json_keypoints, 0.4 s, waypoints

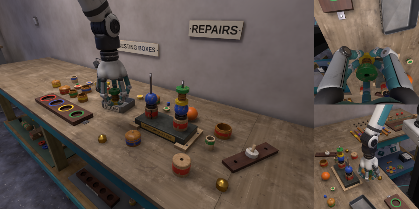R 485 157 110, 0 -1 -100, 68 -73 1, 37, tips 0 -26 146, 24 -7 146, 16 22 146, -15 21 146, -25 -8 147. Base. Camera 232 -396 387, 57 69 -45, 77 -64 -1
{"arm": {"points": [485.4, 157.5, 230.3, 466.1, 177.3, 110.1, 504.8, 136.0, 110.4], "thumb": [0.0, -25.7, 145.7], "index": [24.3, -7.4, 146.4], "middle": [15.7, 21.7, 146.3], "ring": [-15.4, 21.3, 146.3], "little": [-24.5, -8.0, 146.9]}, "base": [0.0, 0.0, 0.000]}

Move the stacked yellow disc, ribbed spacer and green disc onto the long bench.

{"arm": {"points": [478.8, 161.5, 145.1, 464.5, 176.4, 25.0, 493.3, 145.8, 25.1], "thumb": [0.0, -17.6, 142.0], "index": [10.2, -2.9, 139.2], "middle": [7.4, 9.6, 139.8], "ring": [-6.8, 10.0, 139.9], "little": [-9.1, -3.3, 139.4]}, "base": [-0.5, -0.2, 0.000]}
